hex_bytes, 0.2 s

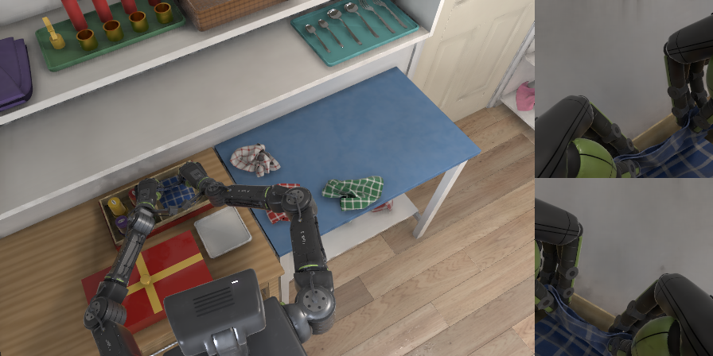R -353 1322 852, -45 83 32, -46 -52 72, 0, tips 16 37 125, 22 50 126, 4 49 126, -12 47 121, -28 90 109. L -433 1324 818, 7 83 55, 22 53 -82, 0, tips 15 -36 125, 22 -49 125, 4 -47 125, -13 -47 122, -27 -49 110. Base. Camera 2206, -3 84 54, 100 4 0

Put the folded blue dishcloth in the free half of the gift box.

8077C28077EA7FA7F7FFF80080080080080080080080080080080080080080080080C840805800800800FFF800800800800800800800800800800800800800800800800800800
